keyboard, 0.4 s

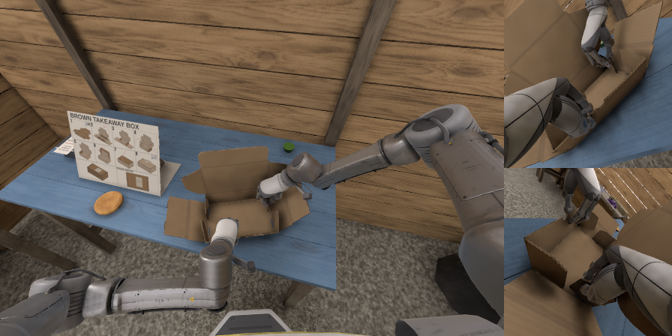R 64 713 428, -1 100 10, -99 0 -12, 0, tips 17 43 133, 25 56 135, 5 55 133, -11 54 130. L -69 705 282, -4 99 16, -8 16 -98, 0, tips 17 -42 133, 25 -57 134, 8 -54 134, -11 -50 131. Base. Camera 765, 0 76 65, 100 0 0

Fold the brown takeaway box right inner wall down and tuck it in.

R> thumb 0 -1 -1 L> d1 r1 s1 thumb 2 39 21 index 4 -22 12 middle 2 -15 8 ring 0 -2 0
